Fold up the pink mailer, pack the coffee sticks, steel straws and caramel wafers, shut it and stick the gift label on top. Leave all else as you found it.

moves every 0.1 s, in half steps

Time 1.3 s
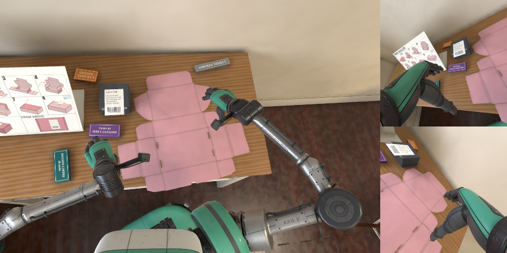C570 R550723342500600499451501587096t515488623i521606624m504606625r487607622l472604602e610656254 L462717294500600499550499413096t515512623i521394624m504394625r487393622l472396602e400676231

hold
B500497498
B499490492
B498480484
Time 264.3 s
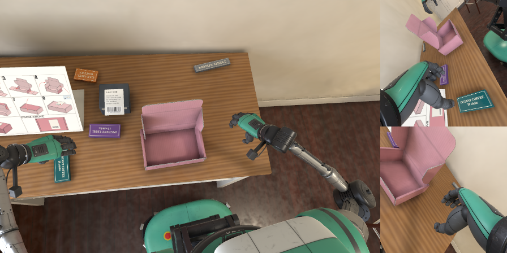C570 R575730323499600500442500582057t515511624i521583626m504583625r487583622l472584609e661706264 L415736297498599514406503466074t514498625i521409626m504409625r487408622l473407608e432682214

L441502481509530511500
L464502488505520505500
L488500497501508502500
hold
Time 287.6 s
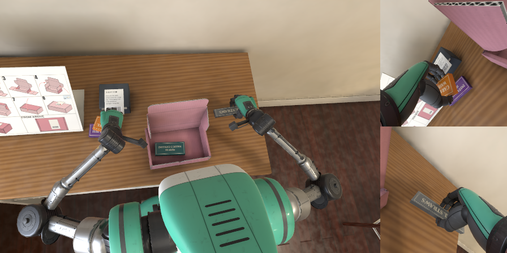C570 R579752356496599514476486596029t515524624i520568625m503568625r488566622l472564609e651729274 L456748330469595503491500400051t515487624i521423625m504420626r488426621l472425609e413729247

hold
R500498500 L500500500
hold
R500488500e500490500 L500490500e500490498
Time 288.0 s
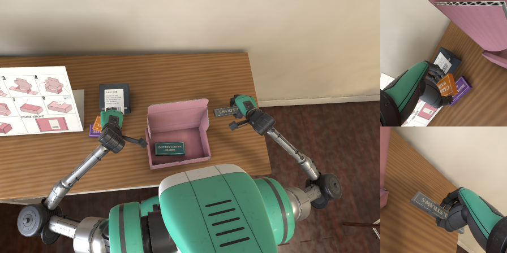C570 R579752356496599514476486596029t515524624i520568625m503568625r488566622l472564609e651729274 L456748330470595502491500400051t514487624i521423625m504420626r488426621l472425609e413729247

R500474498e499480498 L500474498502500500500e505480497
R500458498502500500500e495472495 L500458498e508470494
R500450498e493468496 L501450496e511466496
R500444498e492464498 L500444498e513462499
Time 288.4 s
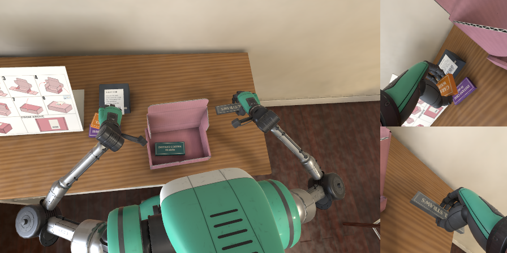C570 R579742356496599515476485596029t515524624i520568625m503568625r488566622l472564609e650724274 L456738330470595503491501400051t514487624i521423625m504420626r488427621l472425609e414723246

R500450498e492464498 L500450500e511462498
R500456500e493466496 L498456500e509464496
R500462502e493468496 L500462500e510464494
R500460500e493466496 L500460500e510462494
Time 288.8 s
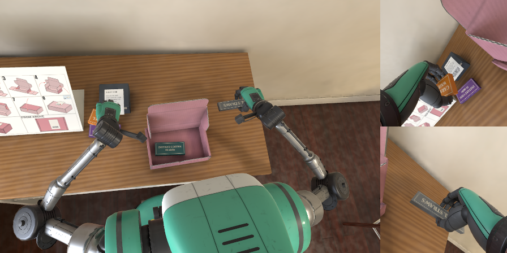C570 R579733356496599514476485596029t515524624i520568625m503568625r488566622l472564609e649716273 L456728330470595503491500400051t514487624i521423625m504420626r488427621l472425609e416715246

R500460500e493464494 L500460500t501482497m501507498r500501500e510462494
R500460500e493464494 L500460500e510462494
R500460500t500518496i501490498m501494499r499498499e493464496 L500460500e510462494
R500460500e493464496 L500460500e509464496
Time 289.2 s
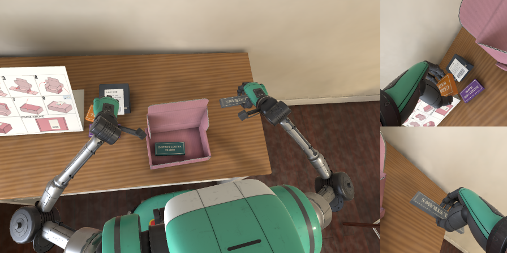C570 R579724356496599514476485596029t515524625i521568626m504568626r487566621l472564609e647709272 L456720330470595503491500400051t515487624i521423625m504420625r488427621l472425609e418707244

R500464500e493466496 L500464500e509466496
R500474500e493470494 L500474500e510470492
R500490500498500500500t500518495i499490497r500500501e493484494 Le508484494
hold
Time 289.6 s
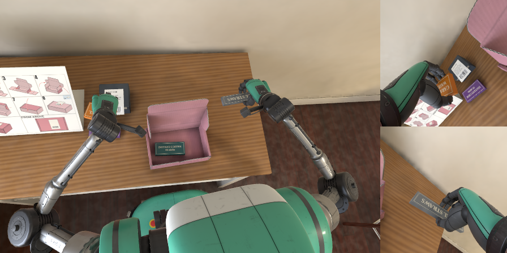C570 R579720356496599513476486596029t515524625i522568626m504569626r487565621l472564609e646703271 L456716330470595503491500400051t515487624i521423625m504420625r488427621l472425609e420701243

hold
Rm500493497r500498499 L500498502t502482498
hold
hold
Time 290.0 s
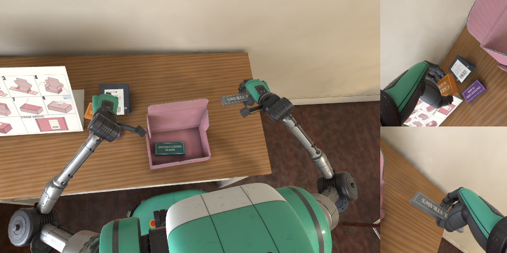C570 R579720356496599513476486596029t515524624i521568625m504568626r487565621l472564609e646703271 L456716331470595503491500400051t516487624i521423625m504420625r488428621l472425609e420701243

B494500500
Rr501500500 B481500499
B467501498
B461501497
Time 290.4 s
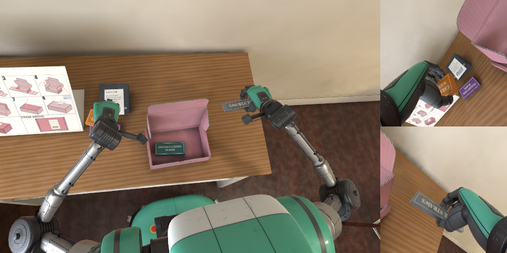C570 R581721347496599513477487596029t515524624i521568625m504568626r487565621l472564609e647703263 L458716322470595503491500400051t516487624i521423625m504420625r488428621l472425609e421701236

B466500497
B479500499
hold
hold
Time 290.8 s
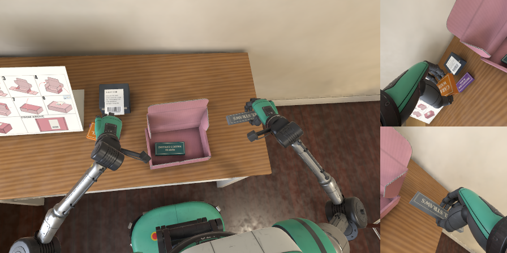C570 R583720338496599514477485596029t515524624i521568625m504568626r488565621l472564609e649703253 L460715314469595504491501400051t516487624i521423625m504420625r488428621l472425609e423701227

hold
hold
Rt502518496 L503492488500500500500
hold
